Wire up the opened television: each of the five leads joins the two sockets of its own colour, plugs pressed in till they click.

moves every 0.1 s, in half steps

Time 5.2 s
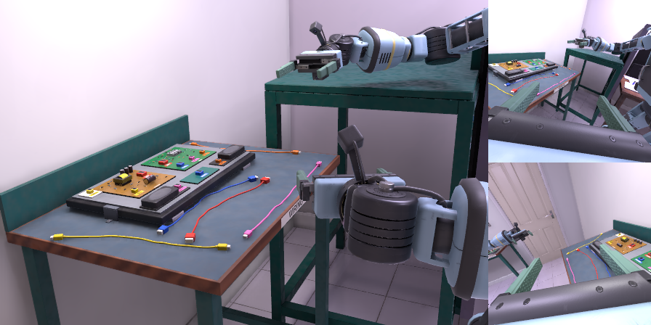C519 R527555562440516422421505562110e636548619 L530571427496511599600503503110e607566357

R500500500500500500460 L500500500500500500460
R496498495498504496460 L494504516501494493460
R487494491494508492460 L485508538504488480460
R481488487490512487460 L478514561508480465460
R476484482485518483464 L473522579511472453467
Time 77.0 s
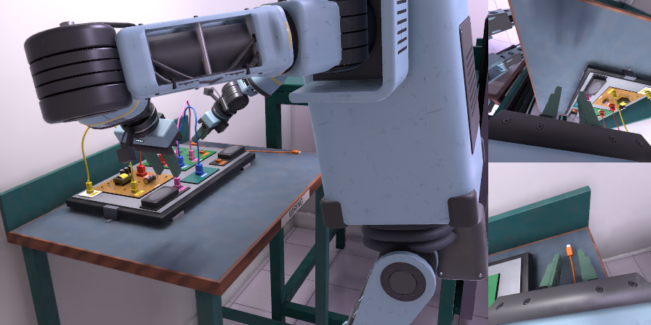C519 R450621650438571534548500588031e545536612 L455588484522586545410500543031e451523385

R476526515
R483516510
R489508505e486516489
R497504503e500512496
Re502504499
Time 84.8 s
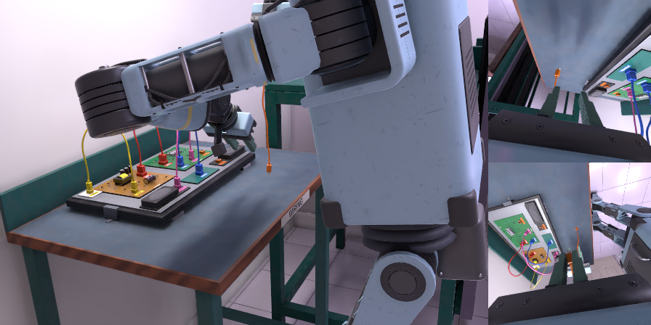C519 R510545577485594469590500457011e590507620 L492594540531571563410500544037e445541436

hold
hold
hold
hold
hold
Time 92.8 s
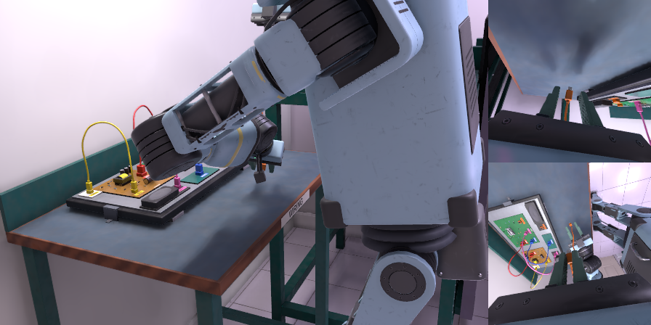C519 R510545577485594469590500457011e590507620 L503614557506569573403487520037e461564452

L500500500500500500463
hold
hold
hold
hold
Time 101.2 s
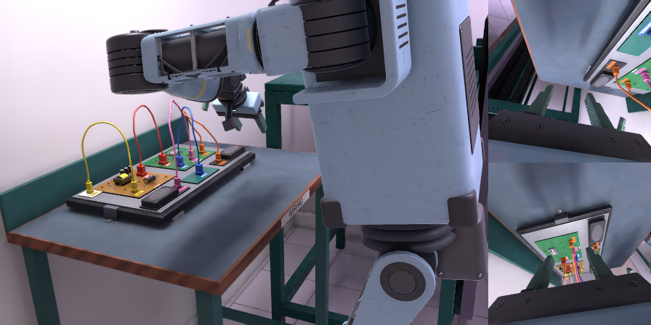C519 R470587620477585453590500456061e552525616 L497586560528576558410500543061e451531460

R515442533e507470506 L471422452471502513500e488406492
R512454525 L478454457479502507500e490442487
R510468517 L493490461490500502500
R503484507 L499504474
R501494502
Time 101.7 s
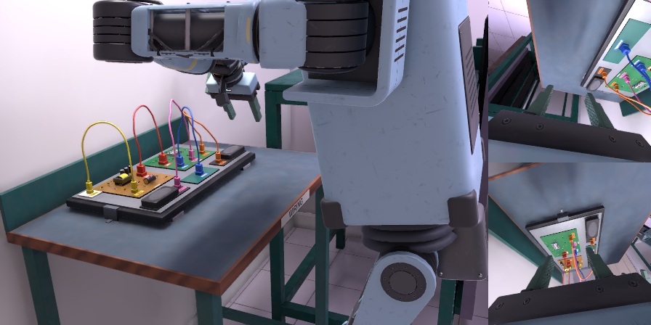C519 R472578625477585452590500456061e553520617 L493578551524584548410500543061e447517456

hold
hold
hold
hold
R498500501 L498498501
R498498501
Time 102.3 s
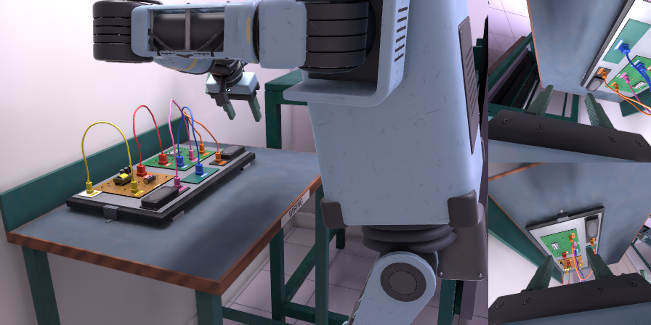C519 R472578625477585452590500456061e553520617 L493578551524584548410501544061e447517456

hold
hold
L500500500
hold
hold
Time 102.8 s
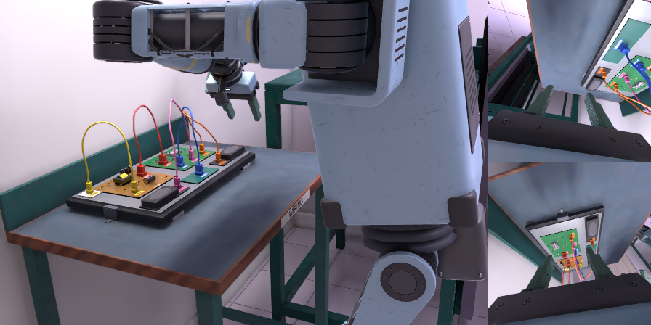C519 R472578625477585452590500456061e553520617 L493578551524584548410501543061e447517456

hold
hold
hold
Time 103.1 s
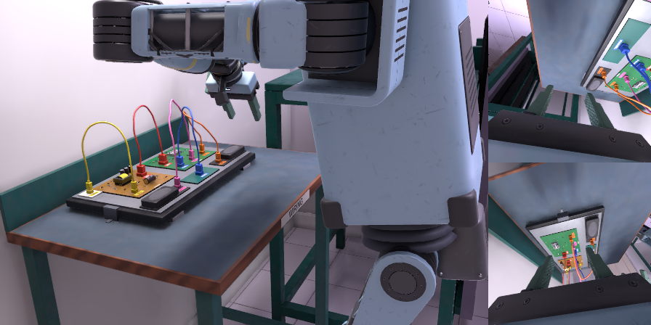C519 R472578625477585452590500456061e553520617 L493578551524584548410501543061e447517456

hold
L500500500
done
